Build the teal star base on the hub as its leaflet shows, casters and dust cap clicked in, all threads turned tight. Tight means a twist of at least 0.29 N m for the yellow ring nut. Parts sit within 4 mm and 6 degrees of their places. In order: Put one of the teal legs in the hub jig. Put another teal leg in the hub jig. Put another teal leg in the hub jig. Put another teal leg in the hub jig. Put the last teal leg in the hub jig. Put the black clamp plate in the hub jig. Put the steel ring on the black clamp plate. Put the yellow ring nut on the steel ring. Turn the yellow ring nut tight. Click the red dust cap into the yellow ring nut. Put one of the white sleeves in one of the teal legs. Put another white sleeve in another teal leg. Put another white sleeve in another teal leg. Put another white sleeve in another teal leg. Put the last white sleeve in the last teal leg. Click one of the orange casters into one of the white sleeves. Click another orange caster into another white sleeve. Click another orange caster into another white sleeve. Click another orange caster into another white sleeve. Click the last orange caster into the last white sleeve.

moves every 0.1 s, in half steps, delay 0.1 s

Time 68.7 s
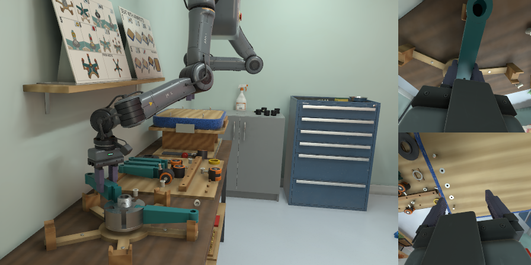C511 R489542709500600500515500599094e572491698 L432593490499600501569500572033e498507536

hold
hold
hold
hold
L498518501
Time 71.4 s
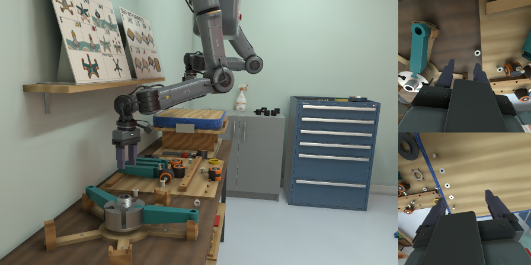C511 R489542709500600500515500599094e572491698 L440586533499600500547500588047e520509561

L524516624500476500500
L524524624502476499500
L525530621502478499500
L525536615501480502500
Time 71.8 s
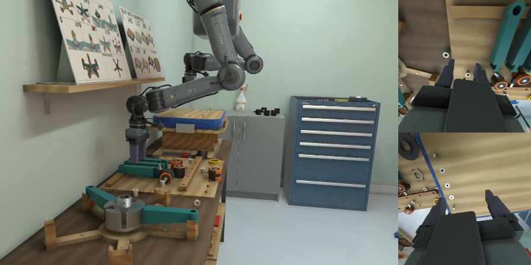C511 R489542709500600500515500599094e572491698 L444590561500600499529501596047e530506555

L522538602501482502500
L514534575502486499500
L506524544502492499500
L503512519
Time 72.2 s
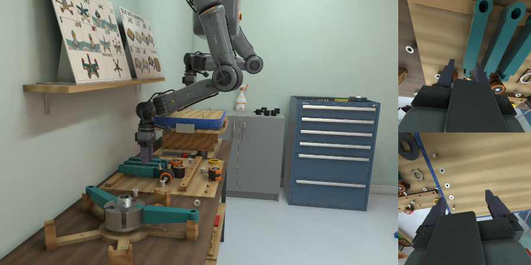C511 R489542709500600500515500599094e572491698 L449597582500600499516501599047e526507552

hold
hold
L500500500
L500502500
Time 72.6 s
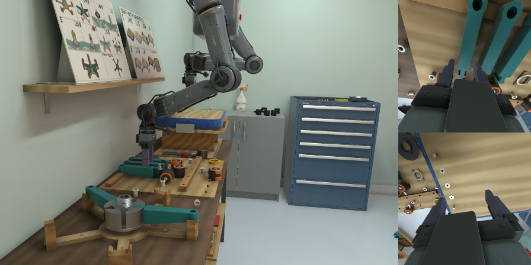C511 R489542709500600500515500599094e572491698 L449599585500600500514500599047e525507553

L500510500
L500520500
L498532501
L498540501500502500500
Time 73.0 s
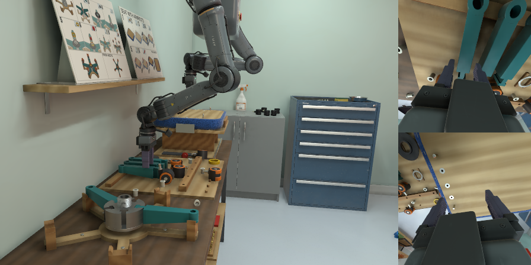C511 R489542709500600500515500599094e572491698 L449602585500600500515500599047e524507553

L497536500
L500526500
L500512500
hold
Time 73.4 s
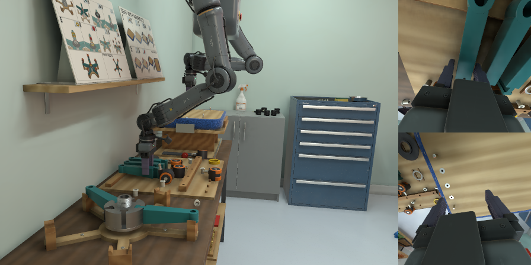C511 R489542709500600500515500599094e572491698 L449609585500600500515500599047e521509555

L502500499
L502500499500500500460
L500500500500500500460
L500500500500500500460
hold
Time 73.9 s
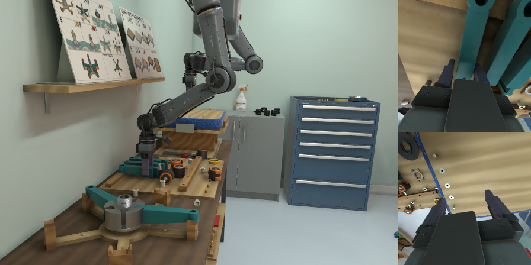C511 R489542709500600500515500599094e572491698 L449609585500600500515500599047e521509555

hold
L500500500500500500460
hold
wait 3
L498486501
